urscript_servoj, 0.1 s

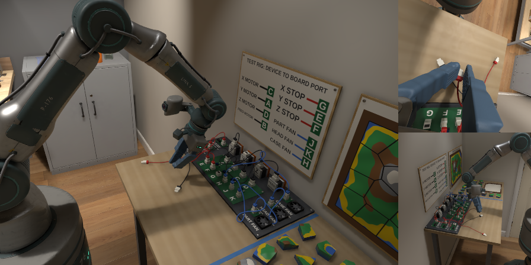R joints -25 35 100 15 69 -5, 429 251 87, -45 5 -89, -32 92 21, 12. Torso joints 159. Base. Camera 431 -500 628, 9 87 -49, 100 -8 5
servoj([-0.4392, 0.6104, 1.7381, 0.2535, 1.2082, -0.0859])
rq_move(221)
set_torso([0.159])
set_base([0.000, 0.000, 0.0000])

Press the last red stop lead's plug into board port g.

servoj([-0.4205, 0.5414, 1.7689, 0.2107, 1.0241, -0.1445])
rq_move(255)
set_base([0.000, 0.000, -0.0003])
